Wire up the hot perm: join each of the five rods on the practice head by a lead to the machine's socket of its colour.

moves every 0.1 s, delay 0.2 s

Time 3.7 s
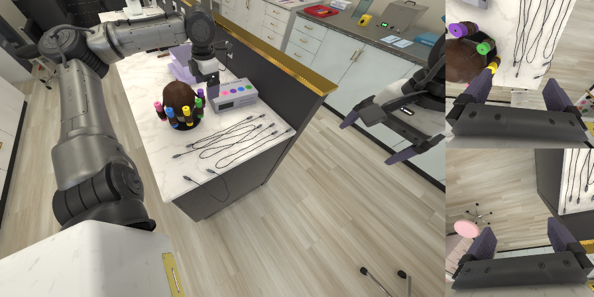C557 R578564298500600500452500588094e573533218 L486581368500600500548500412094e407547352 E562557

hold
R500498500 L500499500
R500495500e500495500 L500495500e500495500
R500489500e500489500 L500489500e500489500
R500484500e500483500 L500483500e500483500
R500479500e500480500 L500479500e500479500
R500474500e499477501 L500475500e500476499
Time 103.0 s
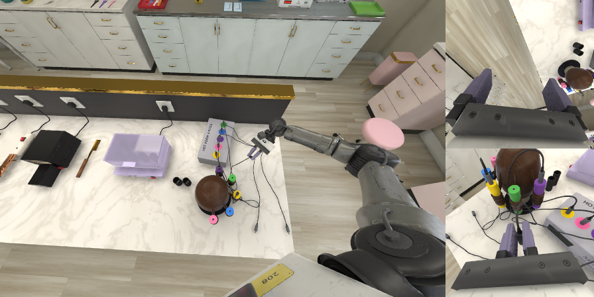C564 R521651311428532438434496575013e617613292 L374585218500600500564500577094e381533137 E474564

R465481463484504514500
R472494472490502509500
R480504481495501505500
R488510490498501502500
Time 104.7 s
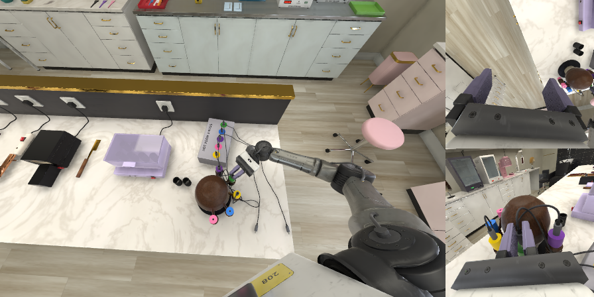C564 R506652295421505439439500579013e610628284 L374585218500600500564500577094e381533137 E474564

R501504499
hold
hold
R501505499
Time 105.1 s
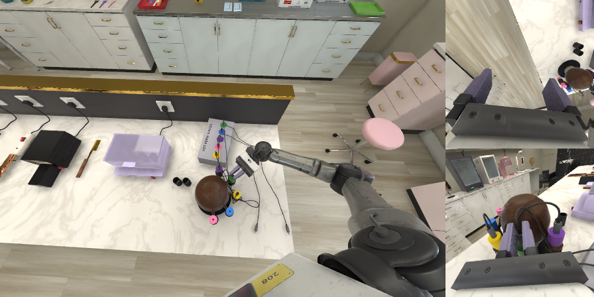C564 R506653295421505439439499579013e610628283 L374585218500600500564500577094e381533137 E474564

R501508499
R501510499
R501511498
R501511498
hold
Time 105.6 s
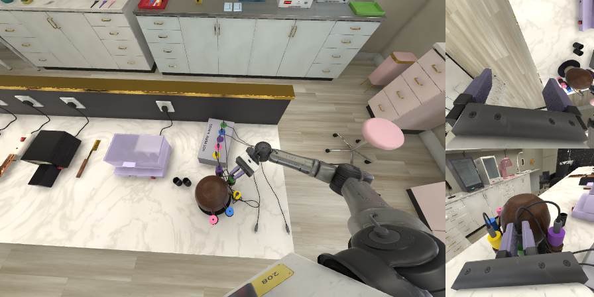C564 R506654295421504438438499579013e609629283 L374585218500600500564500577094e381533137 E474564

hold
R501508498
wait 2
R500504499
R499500499500500498510
R499500499500500498507
hold
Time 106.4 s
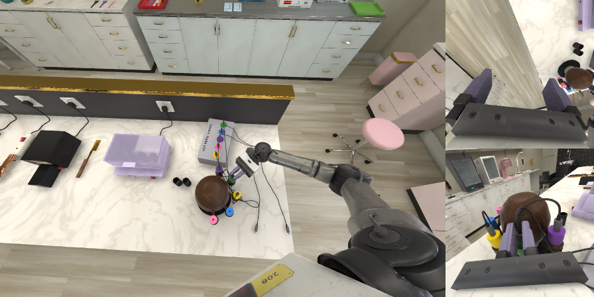C564 R506654295421504439438500579013e609629283 L374585218500600500564500577094e381533136 E474564

hold
R500499500
hold
hold
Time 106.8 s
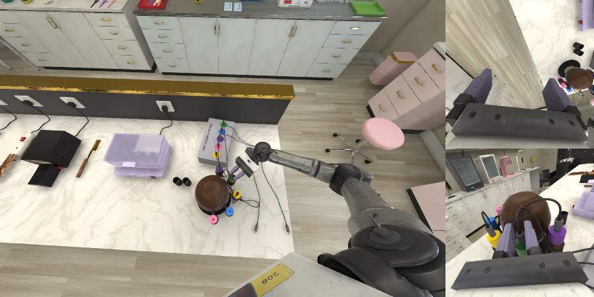C564 R506654295421505438438501579020e609629283 L374585218500600500564500577094e381532137 E474564

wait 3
R503500502
R506499505
R513497510
R520495514500502499500
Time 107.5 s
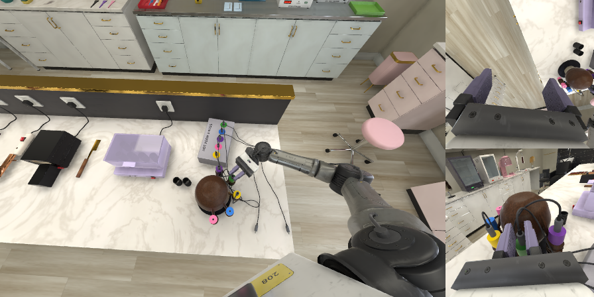C564 R506654295421505438438500579020e610628283 L374585218500600500564500577094e381533137 E474564

R529494516498505495500
R537495516496509490500
R544499515494514485500
R548503512492517482500e544454491
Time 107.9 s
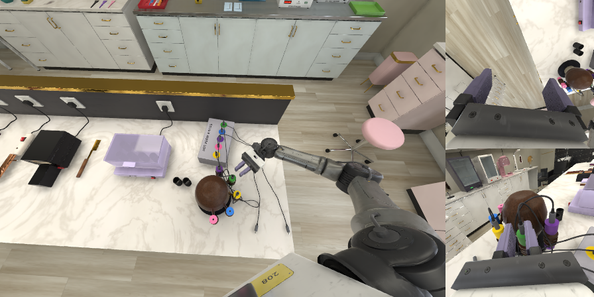C564 R516652301419508442442505582020e619621283 L374585218500600500564500577094e381533137 E474564

R550507508491520479500
R551510505491521478500
R551513500490522477500
R551514495490522477500
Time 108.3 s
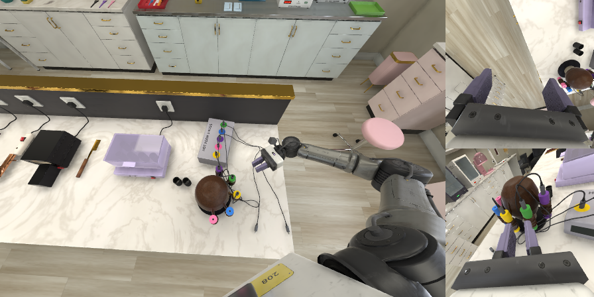C564 R539654306411529466475530592020e637600279 L374585218500600500564500577094e381533137 E474564

R549514489491521477500
R546515484491521478500
R540516477491521478500
R535518470490522477500
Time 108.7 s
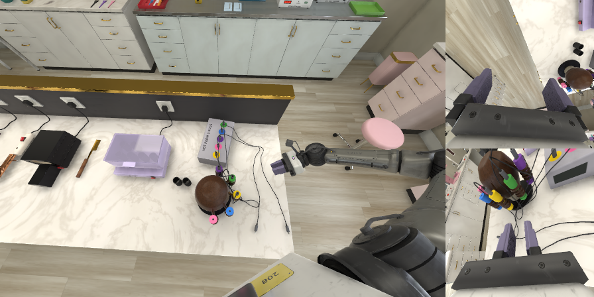C564 R557659302416552485511544589020e644574278 L374585218500600500564500577094e381533137 E474564

R528518463490522477500
R522518457490522477500
R515518453491521477500
R509518451491521477500
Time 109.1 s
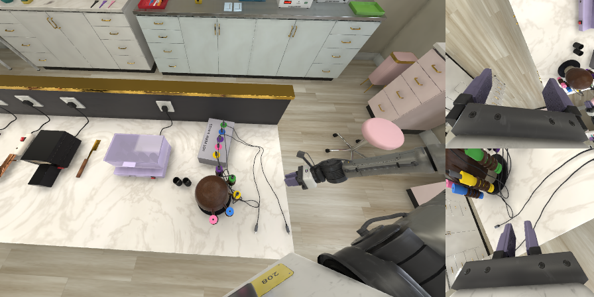C564 R572668287438578501557544569020e644563279 L374585218500600500564500577094e381533137 E474564

R504518449490522477500
R502517448490522477500
R501517449490521477500
R500517451491520477500
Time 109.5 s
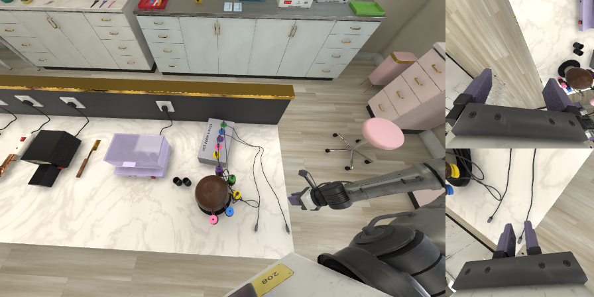C564 R574674268464593504584531544020e645573276 L374585218500600500564500577094e381533137 E474564

R500516458492517480500
R499515466494514485500
R500513479496509490500
R500510488498505494500
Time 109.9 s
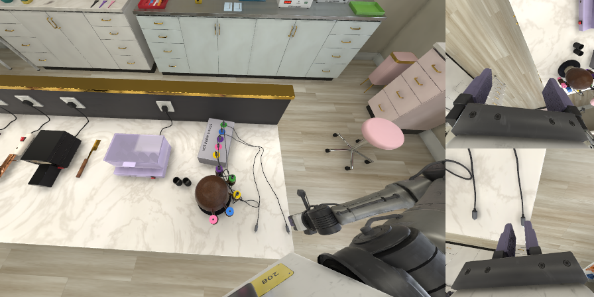C564 R574681249493600498598507517020e643594271 L374585218500600500564500577094e381533137 E474564

R501506496499502497500
R501504499
hold
R500501501
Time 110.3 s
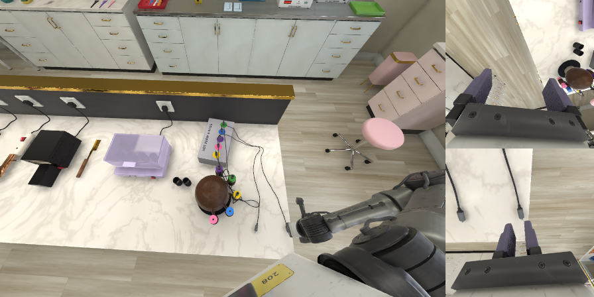C564 R574685244501600495599500510020e642599269 L374585218500600500564500577094e381533137 E474564

hold
hold
R500508502
R500517503
R499526504
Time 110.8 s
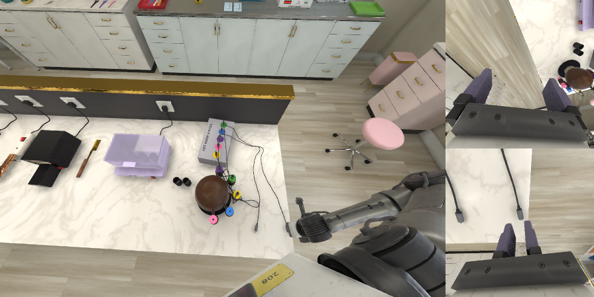C564 R574686245501600495599500510020e641600269 L374585218500600500564500577094e381533137 E474564

R499531505
R499529504e495517492
R500523502
R500514499
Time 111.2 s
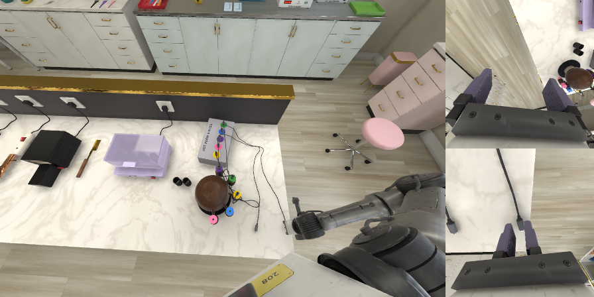C564 R574696246501600495599500510020e639606267 L374585218500600500564500577094e381533137 E474564

R500507500
hold
R500501500
R500500500500500500480
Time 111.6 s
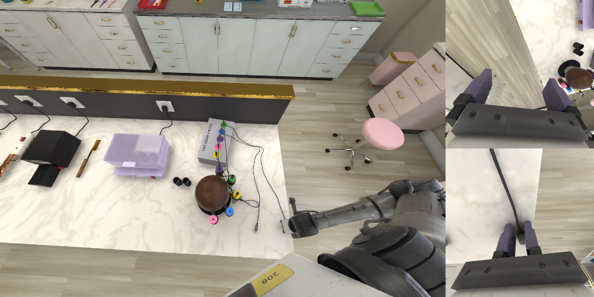C564 R573702246500600495599500510020e638609266 L374585218500600500564500577094e381533137 E474564

hold
hold
hold
hold
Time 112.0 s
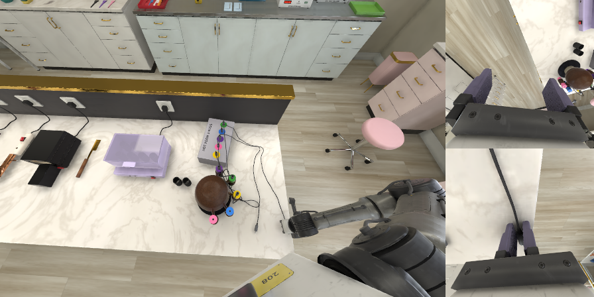C564 R573702246500600495599500510013e638609266 L374585218500600500564500577094e381533137 E474564

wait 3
R500496500
R500491501501500501500
R496483502503499503500
R489477503506497506500
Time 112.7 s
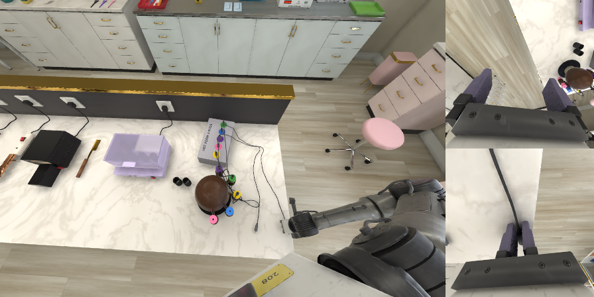C564 R573700247500600495599500510013e639607266 L374585218500600500564500577094e381533137 E474564

R480472505511494511500
R472470507515490516500
R465469509519488520500
R460469510521487522500
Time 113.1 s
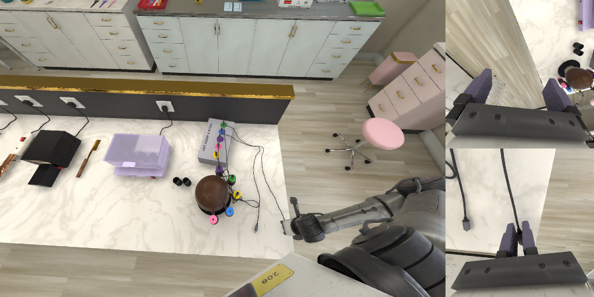C564 R564687249481598512596516522013e641604266 L374585218500600500564500577094e381533137 E474564

R458468510522485523500
R458467510523485522500
R459466509523485522500
R458466508523484521500
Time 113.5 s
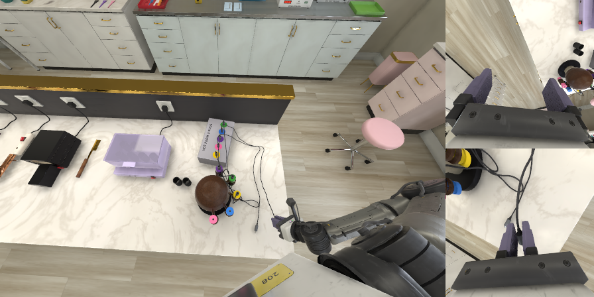C564 R549675253452582532583531546013e642604263 L374585218500600500564500577094e381533137 E474564

R459466508524483520500
R459466508524483520500
R460466507524483519500
R461466507524484518500
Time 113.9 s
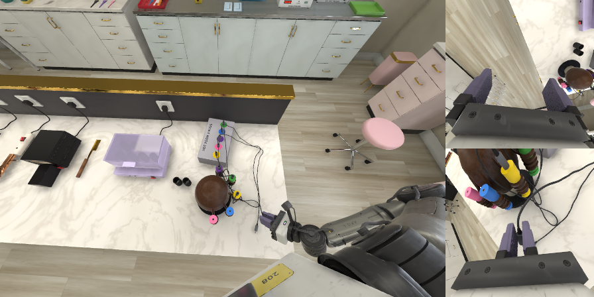C564 R532661257423551539559532574013e640608261 L374585218500600500564500577094e381533137 E474564

R462467506524484516500
R462469506523485515500
R464477505520487512500
R466486505515490509500e478523509
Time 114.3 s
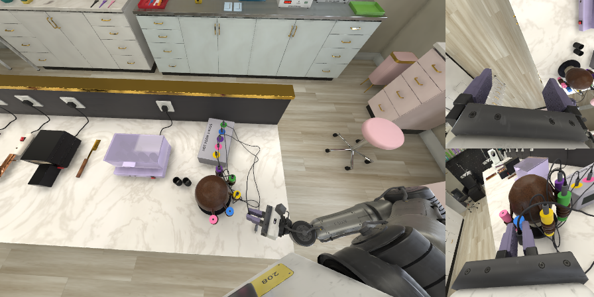C564 R515647259407518531534513593013e635616262 L374585218500600500564500577094e381533137 E474564

R472498505509494505500
R479506505505497503500
R487511502
R493511501
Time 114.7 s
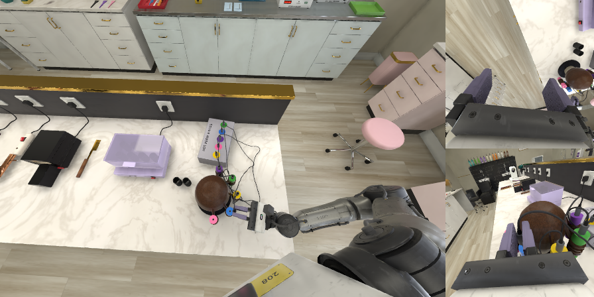C564 R503645262403505524524500597013e627625264 L374585218500600500564500577094e381533137 E474564

R498509501
R500506501
R501503500
R500502500
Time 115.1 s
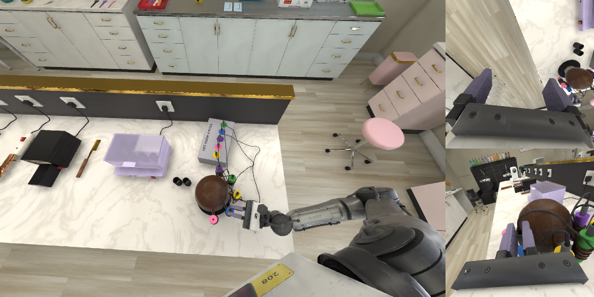C564 R501649262403505523524500597013e625627264 L374585218500600500564500577094e381533137 E474564

R500501500
hold
hold
R500503499
R500506499
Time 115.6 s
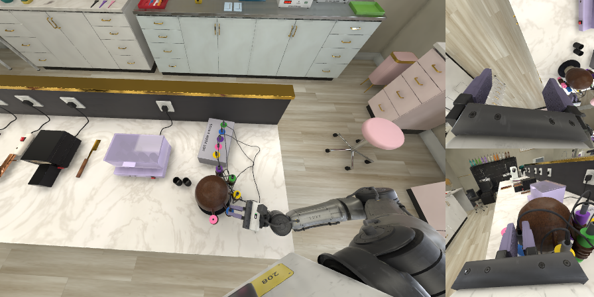C564 R501649262403505524524500597013e625627264 L374585218500600500564500577094e381533137 E474564

R500507499
R501506500
R501505500
R501504500
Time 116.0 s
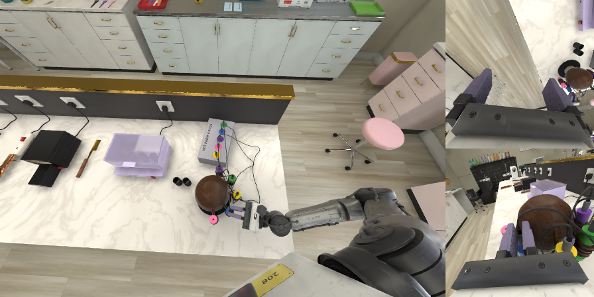C564 R502652262403504524524500597013e624628263 L374585218500600500564500577094e381533137 E474564

hold
hold
hold
R500504499
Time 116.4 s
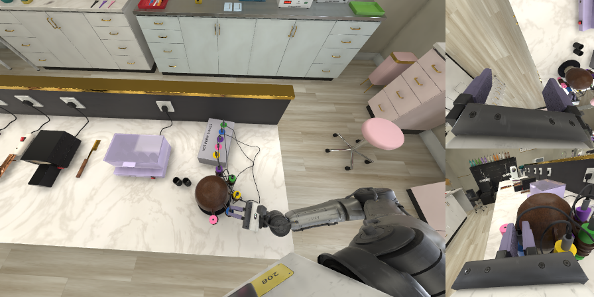C564 R502653262403504524524500597013e624628263 L374585218500600500564500577094e381533137 E474564

R501507499
R501508499
R501509498
R501507498
hold
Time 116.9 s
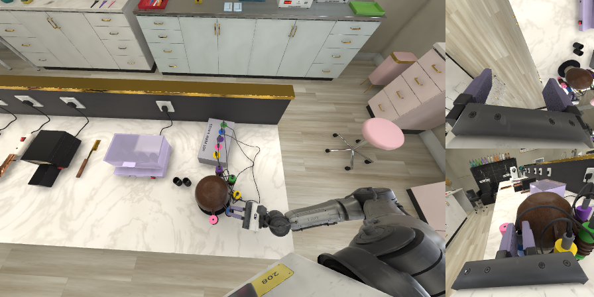C564 R502654262403504524524500597013e624628263 L374585218500600500564500577094e381533137 E474564

hold
R500502499
R499500499499500498510
R499499500499500499507
hold
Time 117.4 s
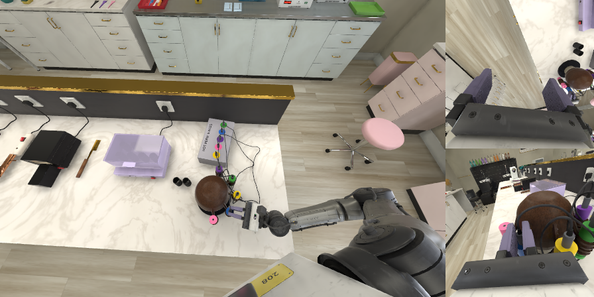C564 R502654262403504524524500597013e624628263 L374585218500600500564500577094e381533137 E474564

hold
hold
hold
hold
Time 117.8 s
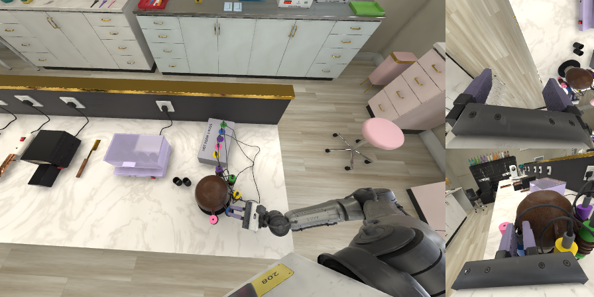C564 R501654262403505524524501597020e624628263 L374585218500600500564500577094e381532137 E474564

R500500500
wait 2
R503500499
R508499498
R516497496499500500500
R522495495497501500500
R524496495492504501500
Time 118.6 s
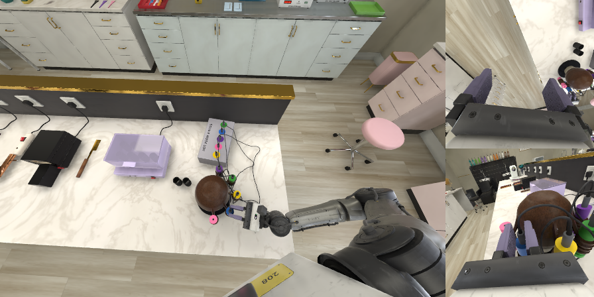C564 R504653261403505524524501597020e626626263 L374585218500600500564500577094e381533137 E474564

R522499494485507501500
R517505495477510501500
R512512497471512501500
R509516498468514500500
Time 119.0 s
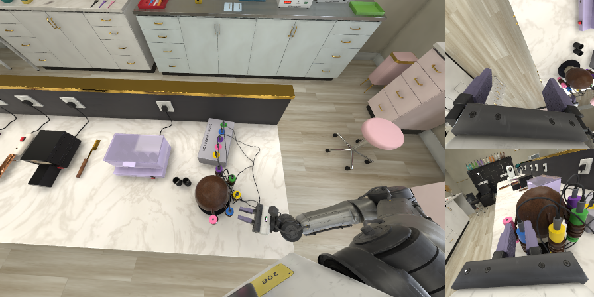C564 R514653259405510531532521592020e632620261 L374585218500600500564500577094e381533137 E474564

R508518497468515499500e500504489
R508519496468515496500e500504492
R509520496469514494500e500503494
R510520495470514491500e499503497
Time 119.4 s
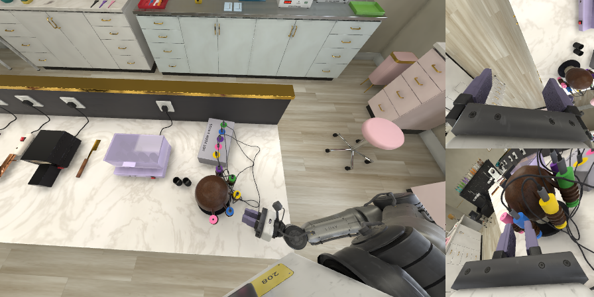C564 R517659258412525541548555569020e633621257 L374585218500600500564500577094e381533137 E474564

R510520495471514489500
R510520494472513488500
R511519493473513486500
R513518492474512483500
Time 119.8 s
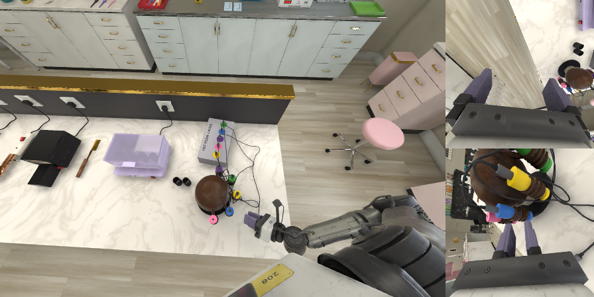C564 R522668255428557540568569524020e632622256 L374585218500600500564500577094e381533137 E474564

R513518491475511481500
R514517491477510479500
R515515490478509478500
R517513489480508476500
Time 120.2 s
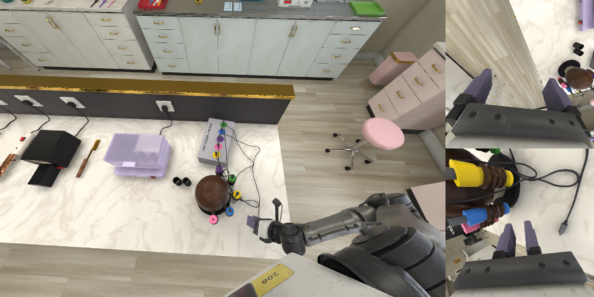C564 R527675252449582527584555493020e628626259 L374585218500600500564500577094e381533137 E474564

R518511489482507475500
R515510490485506477500
R513509492488505481500
R509509495492503487500
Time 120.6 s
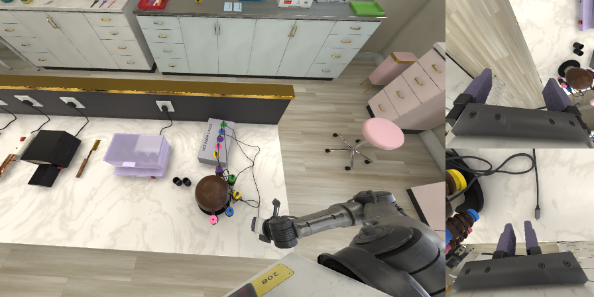C564 R534681247485599503594515471020e621632261 L374585218500600500564500577094e381533137 E474564

R506508497495501492500
R502506499
R500504500
hold
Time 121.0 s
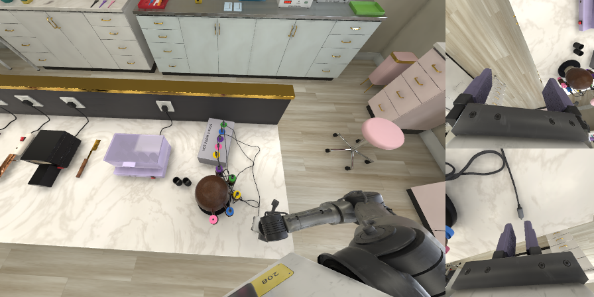C564 R537683246498600494595500468020e618634262 L374585218500600500564500577094e381533137 E474564

R500501500
hold
hold
R500508501
R501517503
